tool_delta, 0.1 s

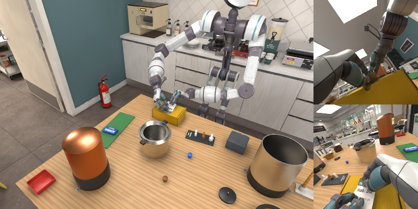R 75 887 1206, 63 67 -40, -54 0 -84, 0, tips 21 51 153, 30 66 155, 6 64 153. L 120 885 1265, -62 40 -68, 21 92 34, 0, tips 22 -48 154, 29 -65 153, 6 -64 154. Base. Camera 1000, 0 58 82, 100 0 0

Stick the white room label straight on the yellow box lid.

R497499502500500500500t500502499i500497499m500502501 L500499500t500493498i500504499m501503499 B500500500
